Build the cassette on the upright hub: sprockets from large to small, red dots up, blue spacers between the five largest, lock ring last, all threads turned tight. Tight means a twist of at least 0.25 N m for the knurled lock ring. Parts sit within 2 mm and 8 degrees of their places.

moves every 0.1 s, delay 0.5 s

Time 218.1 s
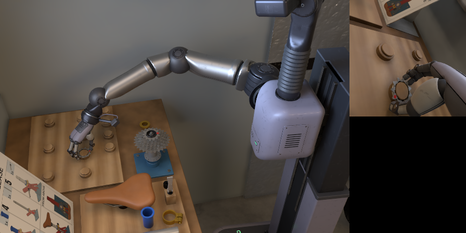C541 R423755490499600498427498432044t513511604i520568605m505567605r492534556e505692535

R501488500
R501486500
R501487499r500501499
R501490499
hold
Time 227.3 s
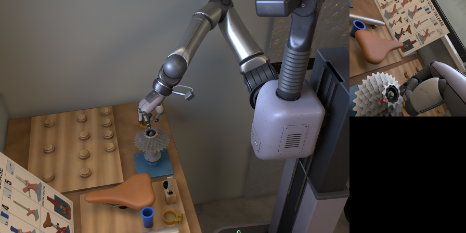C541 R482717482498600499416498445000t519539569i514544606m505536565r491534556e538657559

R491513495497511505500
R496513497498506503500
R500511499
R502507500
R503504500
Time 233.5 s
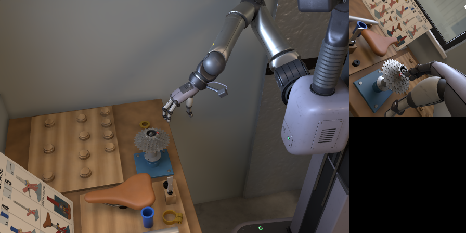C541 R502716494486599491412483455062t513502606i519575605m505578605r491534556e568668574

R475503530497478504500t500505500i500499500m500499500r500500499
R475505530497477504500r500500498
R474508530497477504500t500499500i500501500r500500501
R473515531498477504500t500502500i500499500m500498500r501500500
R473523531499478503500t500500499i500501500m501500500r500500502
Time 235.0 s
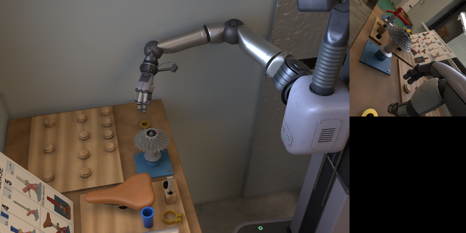C541 R474738528494597478472477407050t513508605i520570605m505571605r492534556e551686569

R501510500
hold
hold
hold
hold
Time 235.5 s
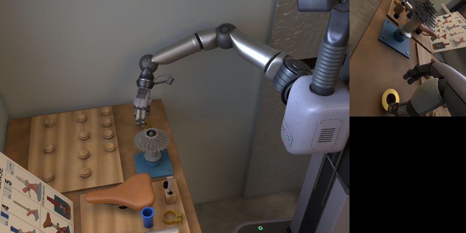C541 R472753529500600498471498404050t513508605i520570605m505571605r492534556e545686564

hold
hold
R501498499
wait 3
R500502502
R499504505501501501500
R499506505
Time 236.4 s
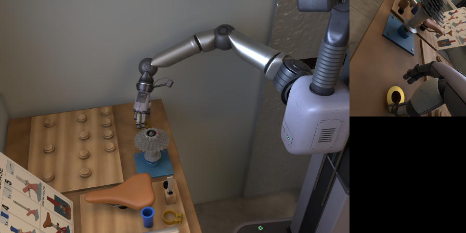C541 R472755529500600500471500404050t513508605i520570605m505571605r492534556e545686563

R500507504
R500507502
R501507500
R501505499
hold
hold
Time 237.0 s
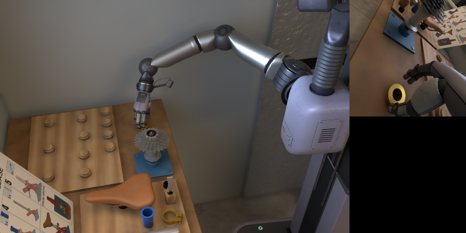C541 R472756531500600500471500404050t513508605i520570605m505571605r492534556e545687563

Rt500503500i500496500m500496500
Rt500510500i500490500m500495500
Ri500495500m500495500
Rt500504500i500495500m500495500
Rt500504500i500497500m500495500
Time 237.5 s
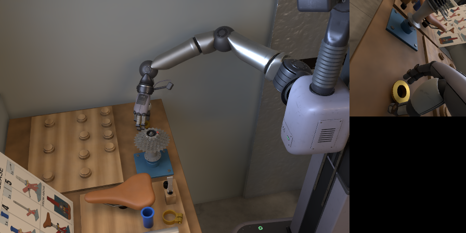C541 R472759531500600500470500404050t513508605i520570605m505571605r492534556e544688563

Rt500500499i500499500m500499500
Rt500506499i500498500m500499500r500500499
Rt500510498i500497499m500498499r500500497
Ri500496499
R500496499t501509499i500494499m500495499
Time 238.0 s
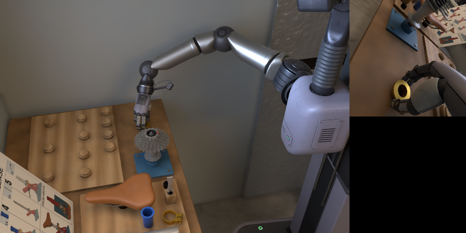C541 R472759531500600500470500404036t513515605i520564606m505565605r492534556e544688563

R500492499r500500498
R501489499i499494499r500500498
R501487499t501510498r500500498
R501487500r500500498
R501487500r500500498
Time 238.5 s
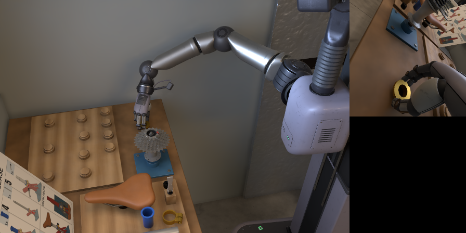C541 R472759531500600500470500404034t512517604i520563605m505564605r492534553e544688563

R501491499r500501498
R501494499
hold
Rr500501498
hold
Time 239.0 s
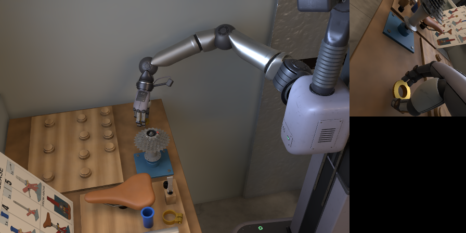C541 R472755531499600500470500404033t513517605i520562605m505563605r492534550e545686564

hold
R503485490500493500500
R504470481500487500500
R506456472500481501500
R507451469500479501500
R508449469499478501500
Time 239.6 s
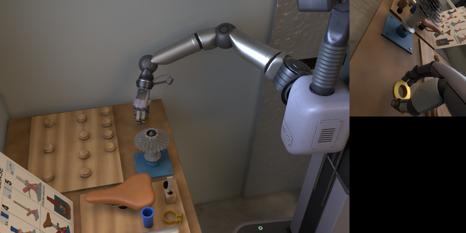C541 R472753531500600500470500404033t513517604i520562605m505563605r491536547e545685564

R507448468499478500500e490485483
R507450467499478500500e490486481
R508453465500478500500e488486478
R509460462500478501500
R509468459500478501500
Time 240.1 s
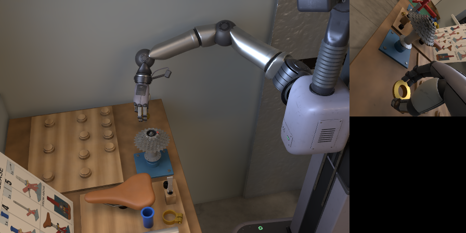C541 R473742524499600500488500401033t513517604i520562605m505563605r492536547e544680561

R510478457499478501500
R510486454499478500500
R511493453499479500500
R511498453500480500500
R509502460500483501500
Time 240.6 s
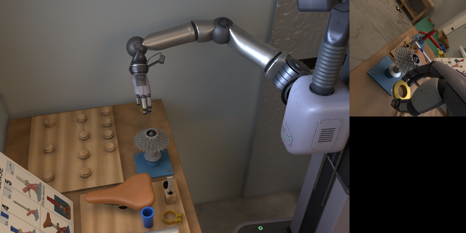C541 R476721510498600499520499402033t513517604i520562605m505563605r492536547e540674553

R508505468500487501500
R505508480499492501500
R503510488499495500500t502510498r500501500
R502512495
R501512497
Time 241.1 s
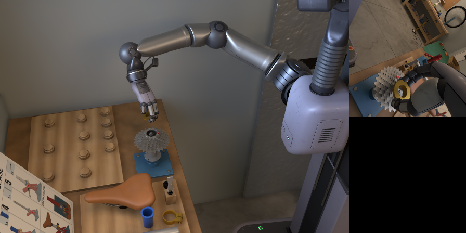C541 R481716491498600498550499413033t513517604i520562605m505563605r492536547e534672541

R501508499
hold
hold
hold
R501501499503501499500
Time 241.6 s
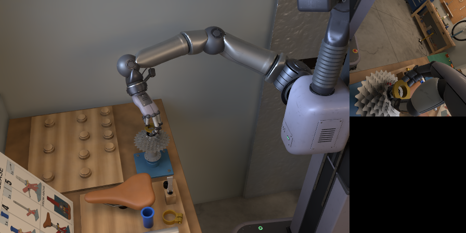C541 R483719483498600497561498421033t513517604i520562605m505563605r491536547e532673535

R500503499504501499500
R500504499504501499500
R500504499
hold
hold
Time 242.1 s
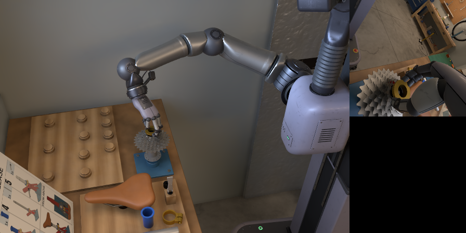C541 R483722483498600497561498421033t514517604i520562605m505563605r491537547e532674535

hold
R501500499
hold
R502501499t500510498m500495498
hold
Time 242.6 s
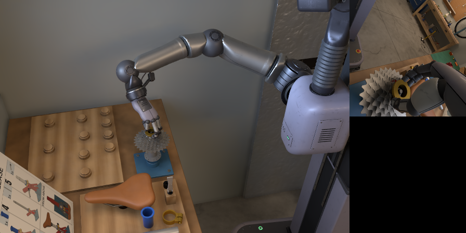C541 R482723483499600500560501420033t514517604i520562605m505563605r491537547e531674533

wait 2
Rt500512498
Rt500513497i499494499e498508503
Rm500495499e497515506
Rt500514497e496520507
Re496521506
Re497519505
Re497516503
hold
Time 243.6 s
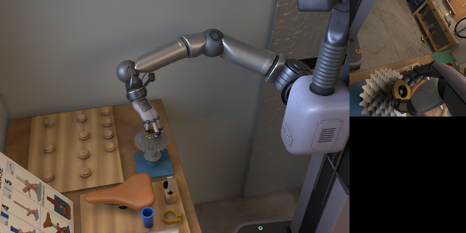C541 R482723483499600500560501420033t513516604i520562605m505562604r491537547e531675534

R501500499500509500500
R501500499501530500500
R501501499501551501500e521495546
R501501499500565501500
R501501499499569501500
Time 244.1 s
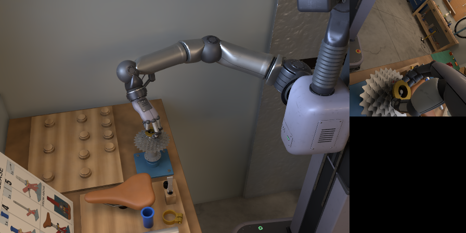C541 R483723483500600500560501420033t513517604i519562605m505562604r491537547e530682536

R500501499499568501500t503513498
R500501499499565501500e525472521
R500501499499562501500
R500501499499560501500
R500501499499559501500e509462485
